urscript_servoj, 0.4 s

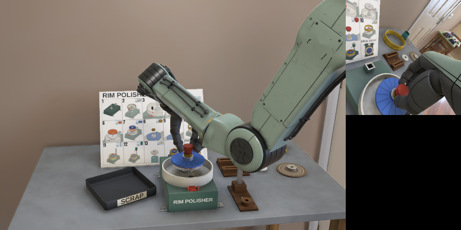R joints -10 22 88 -40 -111 85, 614 -34 167, 0 -1 -100, 1 -100 1, 25, tips 20 35 148, 27 80 150, 4 79 151, -16 72 145. Torso joints 765. Base. Camera -258 573 643, 79 -51 -34, -54 -84 1
servoj([-0.1742, 0.3802, 1.5351, -0.6966, -1.9381, 1.4800])
rq_move(199)
set_thumb([0.020, 0.035, 0.148])
set_index([0.027, 0.080, 0.150])
set_middle([0.004, 0.079, 0.151])
set_ring([-0.016, 0.072, 0.145])
set_torso([0.765])
set_base([0.000, 0.000, 0.0000])

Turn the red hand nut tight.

servoj([-0.1737, 0.3799, 1.5355, -0.6948, -1.9371, 1.4774])
rq_move(160)
set_thumb([0.020, 0.024, 0.148])
set_index([0.027, 0.091, 0.149])
set_middle([0.005, 0.089, 0.150])
set_ring([-0.016, 0.085, 0.145])
set_base([0.000, 0.000, 0.0004])
